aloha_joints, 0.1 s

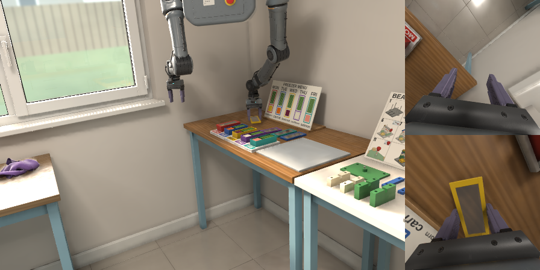R joints 16 3 -36 49 -24 -59 42, 407 -91 833, 0 0 -100, -22 98 0, 58. L joints -19 -9 26 110 -8 -90 -29, 285 360 993, 0 0 -100, 18 98 0, 66. Torso joints 721. Base. Camera -1653 -278 1400, 92 24 -30, 22 -97 -9
[-0.326, -0.161, 0.447, 1.928, -0.139, -1.564, -0.511, 0.71, 0.280, 0.057, -0.621, 0.862, -0.414, -1.024, 0.727, 0.61, 0.721, 0.000, 0.000, 0.000]

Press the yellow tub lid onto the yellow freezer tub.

[-0.326, -0.161, 0.447, 1.929, -0.140, -1.564, -0.512, 0.71, 0.132, 0.099, -0.555, 1.166, -0.457, -1.205, 0.861, 0.53, 0.720, 0.000, 0.000, 0.000]
